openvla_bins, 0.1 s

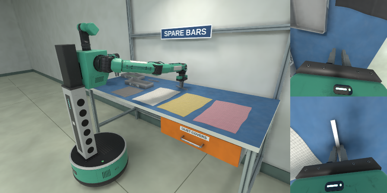R 378 -100 1645, 5 93 36, 87 -21 44, 11. L -323 -248 1838, 4 94 35, -69 28 -67, 20. Base. Camera 1332, -5 -93 -36

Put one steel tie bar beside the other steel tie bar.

126 121 126 128 128 128 0 128 128 128 128 128 128 46 128 128 128
